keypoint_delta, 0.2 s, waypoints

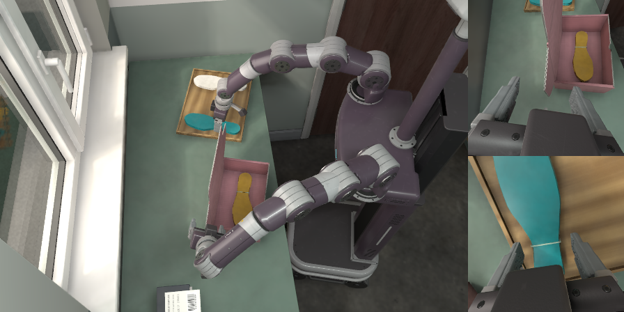R -52 1498 1087, -12 99 3, 27 0 96, 75. L -80 1287 528, -8 68 73, 95 27 -14, 80. Base. Camera 1541, 0 85 52, 100 0 0

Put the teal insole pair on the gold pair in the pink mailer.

R500510500499499501499499501 L500500500 B500500500
